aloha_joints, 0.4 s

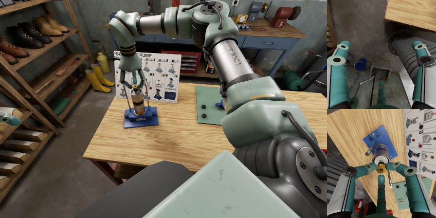R joints 108 32 -113 78 -102 98 -80, 583 -222 252, -1 0 -100, 4 -100 0, 29, tips 0 -22 146, 20 11 147, -19 11 146. L joints 119 44 -93 106 -109 125 -70, 439 216 395, 0 0 -100, 0 -100 0, 142, tips 0 82 147, 71 -41 147, -71 -41 147. Torso joints 428. Base. Head -35 48. Camera 92 -45 641, 55 -38 -74, -57 -82 0
[2.081, 0.764, -1.623, 1.850, -1.900, 2.185, -1.220, 1.00, 0.000, 0.082, 0.147, 0.071, -0.041, 0.147, -0.071, -0.041, 0.147, 1.892, 0.550, -1.966, 1.357, -1.775, 1.707, -1.402, 0.20, 0.000, -0.022, 0.146, 0.020, 0.011, 0.147, -0.019, 0.011, 0.146, 0.428, 0.000, 0.000, 0.000, -0.606, 0.835]

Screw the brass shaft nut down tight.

[2.080, 0.763, -1.623, 1.850, -1.900, 2.184, -1.220, 1.00, 0.000, 0.082, 0.147, 0.071, -0.041, 0.147, -0.071, -0.041, 0.147, 1.915, 0.544, -2.014, 1.365, -1.729, 1.660, -2.512, 0.20, 0.000, -0.022, 0.146, 0.020, 0.011, 0.147, -0.019, 0.011, 0.146, 0.428, 0.000, 0.000, 0.000, -0.605, 0.835]
